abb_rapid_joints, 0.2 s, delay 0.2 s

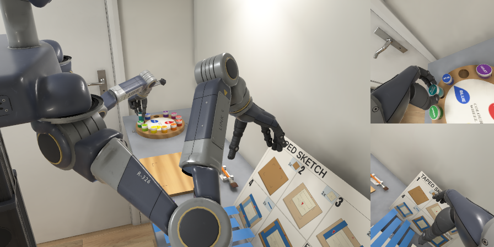R joints 58 76 -55 112 61 -101 38, 474 -255 304, 0 0 -100, 100 -1 0, 96, tips 15 -12 123, 21 106 124, 4 106 125, -13 107 122, -28 104 102. L joints 54 54 -40 51 -4 -88 76, 476 634 72, 0 0 -100, 20 -98 0, 23, tips 15 -28 124, 24 -66 125, 6 -65 125, -10 -43 56, -22 -41 51. Torso joints 613. Base. Camera 47 -776 673, 39 82 -41, 90 -44 -2
T_ROB_R: MoveAbsJ [58.0,75.5,-54.6,112.5,60.8,-100.5,37.9], vmax, fine, tool0;
T_ROB_R: g_MoveTo 96.0;
T_ROB_R: Set_thumb [15.0,-12.0,123.1];
T_ROB_R: Set_index [21.1,105.7,124.2];
T_ROB_R: Set_middle [4.0,106.3,125.3];
T_ROB_R: Set_ring [-12.5,106.7,121.6];
T_ROB_R: Set_little [-28.1,104.4,102.2];
T_ROB_L: MoveAbsJ [54.3,54.4,-39.8,51.4,-4.4,-88.0,75.7], vmax, fine, tool0;
T_ROB_L: g_MoveTo 23.2;
T_ROB_L: Set_thumb [14.9,-27.5,124.3];
T_ROB_L: Set_index [24.1,-65.9,124.7];
T_ROB_L: Set_middle [5.5,-65.5,125.2];
T_ROB_L: Set_ring [-9.9,-43.0,56.2];
T_ROB_L: Set_little [-21.7,-41.3,50.9];
Set_torso [613.2];
Set_base [0.0,0.0,0.0];

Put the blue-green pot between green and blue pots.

T_ROB_L: MoveAbsJ [54.2,53.8,-39.9,50.9,-4.6,-87.3,76.2], vmax, fine, tool0;
T_ROB_L: g_MoveTo 8.5;
T_ROB_L: Set_thumb [15.3,-40.8,121.1];
T_ROB_L: Set_index [23.4,-60.8,124.0];
T_ROB_L: Set_middle [5.4,-58.0,122.4];
T_ROB_L: Set_ring [-10.1,-42.5,56.0];
T_ROB_L: Set_little [-21.3,-41.3,50.9];
